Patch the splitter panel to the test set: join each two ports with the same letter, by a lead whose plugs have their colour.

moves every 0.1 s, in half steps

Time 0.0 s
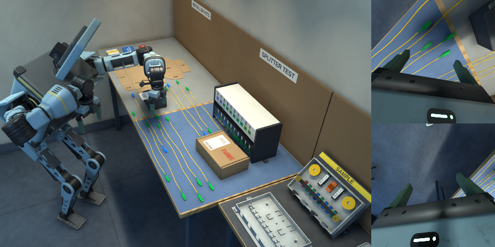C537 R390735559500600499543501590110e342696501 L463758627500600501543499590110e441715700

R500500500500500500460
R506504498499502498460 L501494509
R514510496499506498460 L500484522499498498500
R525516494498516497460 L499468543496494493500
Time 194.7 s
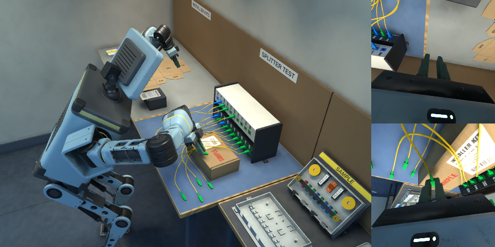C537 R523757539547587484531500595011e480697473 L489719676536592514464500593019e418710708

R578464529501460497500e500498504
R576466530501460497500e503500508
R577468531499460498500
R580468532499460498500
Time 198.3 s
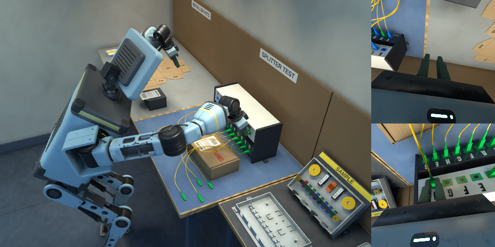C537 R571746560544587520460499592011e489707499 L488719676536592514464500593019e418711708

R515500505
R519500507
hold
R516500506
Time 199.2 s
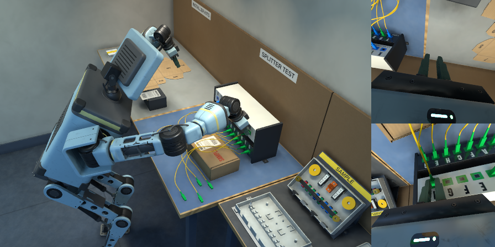C537 R572746560545587520460499592011e489707499 L489719676536592514464500593019e418711708

R499498498
hold
hold
R499498498500500500510
R499498498500500500508
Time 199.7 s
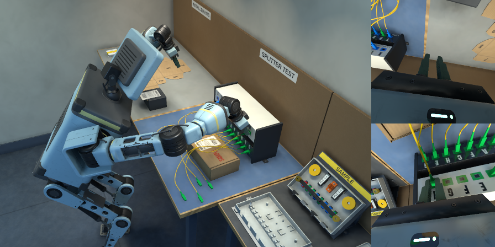C537 R572746560545587521460499592017e489707499 L489719676536592514464500593019e418711708

hold
hold
R496492498500502500500
R490478495500504500500
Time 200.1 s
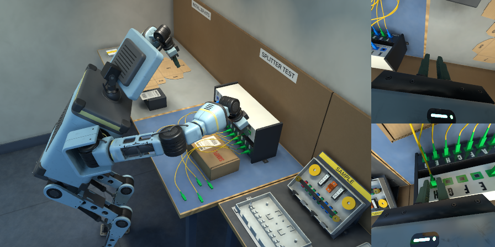C537 R572745560545587521460499592019e489707498 L489719676536592514464500593019e418711708

R478468483500512500500
R458468468500524500500
R445478455500532500500e480462439
R439492449501534502500e477464439
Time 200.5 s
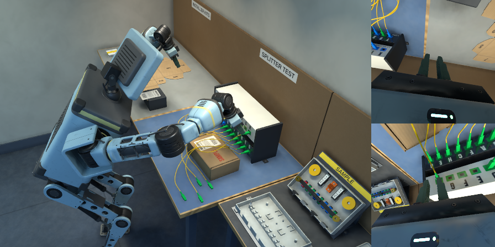C537 R565739555548586514472499596019e486700489 L489719676536592514464500593019e418711708

R438504447501536502500
R439514446501536502500
R440520448501536502500
R440520448499538503500
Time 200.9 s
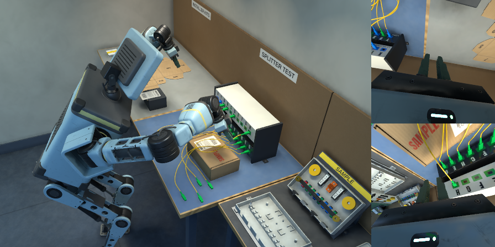C537 R550741542550586500502499600019e481695477 L489719676536592514464500593019e418710708

R440524448499538503500
R440526448500536500500
R440530448500536500500e482494469
R442528450499536503500e482492471
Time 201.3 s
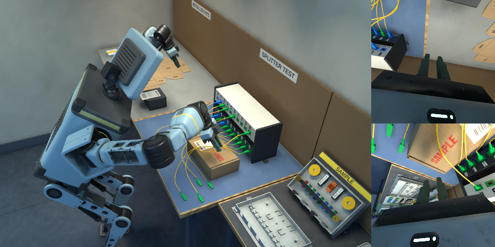C537 R537746530548586486530499595019e477694469 L489719676536592514464500593019e418710708

R443530451499536503500
R444532450501538502500
R444534450500538500500
R443534448498536501500
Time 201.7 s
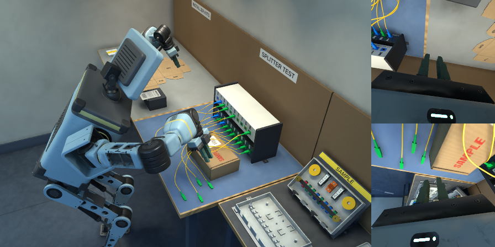C537 R525753519542586473555499584019e474695463 L489719676536592514464500593019e418711708

R444536450499536503500
R445536452501536502500
R444538450500538500500e488508477
R444540450500538500500
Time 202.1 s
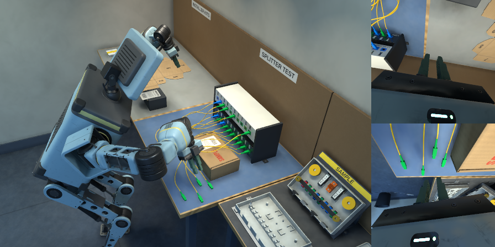C537 R514760510535587464573499568019e471697457 L489719676536592514464500593019e418710708

R446540454501536502500
R449542454499536503500
R453542456498532501500
R460538464500524500500
